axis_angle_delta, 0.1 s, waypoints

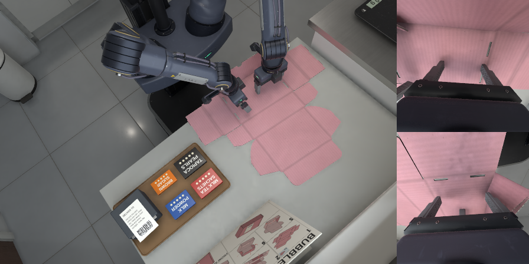R 412 23 32, 4 28 -96, -99 11 -1, 108. L 434 150 15, 0 0 -100, 11 99 0, 89. Base. Camera 821 -305 1051, -37 12 -92, 61 78 -14

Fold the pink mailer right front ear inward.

right position: 1.2 -1.6 1.6; rotation: 0.39 -0.19 -0.90 0.1; gripper: 10.8
left position: -0.1 0.1 -1.0; rotation: -0.44 0.30 -0.85 0.7; gripper: 9.0
base: 0.0 0.0 0.0
